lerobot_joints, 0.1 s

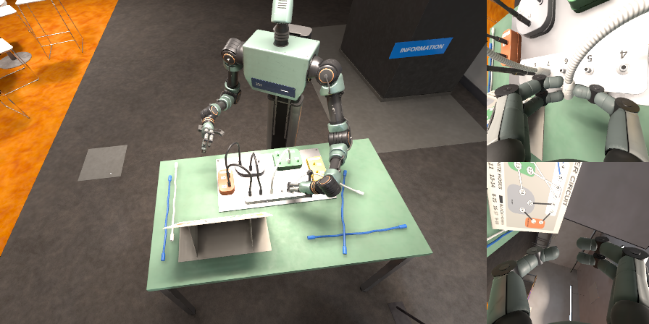R joints -14 11 129 51 -31 -59, 533 -161 284, 90 44 -1, -17 36 92, 23, tips 0 -20 129, 12 19 131, -12 20 131. L joints 16 26 86 69 -108 -57, 457 249 93, -15 -65 -74, -44 72 -54, 11, tips 0 15 129, 12 -13 130, -12 -13 131. Torso joints 750. Base. Camera 1161 375 1188, -54 -30 -78, -44 90 -4
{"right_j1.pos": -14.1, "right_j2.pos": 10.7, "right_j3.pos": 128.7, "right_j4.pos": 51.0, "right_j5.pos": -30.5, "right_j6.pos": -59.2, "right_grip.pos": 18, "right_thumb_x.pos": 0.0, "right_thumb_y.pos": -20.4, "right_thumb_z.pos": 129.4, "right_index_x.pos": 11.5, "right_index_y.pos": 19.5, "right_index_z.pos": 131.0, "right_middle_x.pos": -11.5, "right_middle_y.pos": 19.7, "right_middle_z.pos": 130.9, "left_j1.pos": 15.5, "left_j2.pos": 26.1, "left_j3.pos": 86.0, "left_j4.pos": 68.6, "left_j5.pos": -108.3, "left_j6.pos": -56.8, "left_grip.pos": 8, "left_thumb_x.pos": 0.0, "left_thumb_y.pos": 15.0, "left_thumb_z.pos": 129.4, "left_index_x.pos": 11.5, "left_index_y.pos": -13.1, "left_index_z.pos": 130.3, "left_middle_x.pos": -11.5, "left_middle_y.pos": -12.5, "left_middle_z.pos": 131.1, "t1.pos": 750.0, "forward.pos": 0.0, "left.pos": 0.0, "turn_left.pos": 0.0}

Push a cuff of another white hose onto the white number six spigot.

{"right_j1.pos": -14.1, "right_j2.pos": 10.7, "right_j3.pos": 128.7, "right_j4.pos": 51.0, "right_j5.pos": -30.5, "right_j6.pos": -59.2, "right_grip.pos": 18, "right_thumb_x.pos": 0.0, "right_thumb_y.pos": -20.3, "right_thumb_z.pos": 129.4, "right_index_x.pos": 11.5, "right_index_y.pos": 19.4, "right_index_z.pos": 131.0, "right_middle_x.pos": -11.5, "right_middle_y.pos": 19.8, "right_middle_z.pos": 130.8, "left_j1.pos": 16.9, "left_j2.pos": 24.6, "left_j3.pos": 83.9, "left_j4.pos": 69.4, "left_j5.pos": -109.6, "left_j6.pos": -47.0, "left_grip.pos": 0, "left_thumb_x.pos": 0.0, "left_thumb_y.pos": 4.3, "left_thumb_z.pos": 123.8, "left_index_x.pos": 11.5, "left_index_y.pos": -4.9, "left_index_z.pos": 126.5, "left_middle_x.pos": -11.5, "left_middle_y.pos": -1.5, "left_middle_z.pos": 124.1, "t1.pos": 750.0, "forward.pos": 0.1, "left.pos": 0.0, "turn_left.pos": 0.0}
